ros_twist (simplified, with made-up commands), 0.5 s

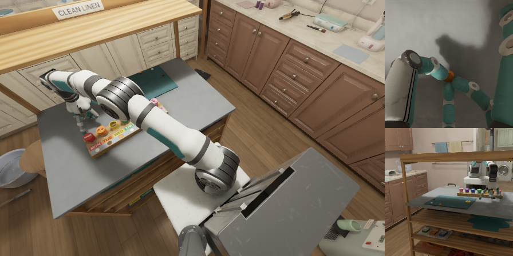R 697 334 33, 0 1 -100, 78 63 1, 11, tips 0 -16 133, 97 -31 141, 8 10 133, -8 10 133, -98 -32 141. Base. Camera -1 149 676, 43 -30 -85, -58 -82 0

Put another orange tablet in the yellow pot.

twist: {linear: {x: -0.120, y: -0.055, z: 0.095}, angular: {x: 0.03, y: 0.03, z: -0.54}}
gripper: {position: 0.000}
thumb: {thumb_x: 0.000, thumb_y: 0.000, thumb_z: 0.000}
index: {index_x: 0.000, index_y: 0.000, index_z: 0.000}
middle: {middle_x: 0.000, middle_y: 0.000, middle_z: 0.000}
ring: {ring_x: 0.000, ring_y: 0.000, ring_z: 0.000}
little: {little_x: 0.000, little_y: 0.000, little_z: 0.001}
cmd_vel: {linear: {x: 0.000, y: 0.000}, angular: {z: 0.000}}
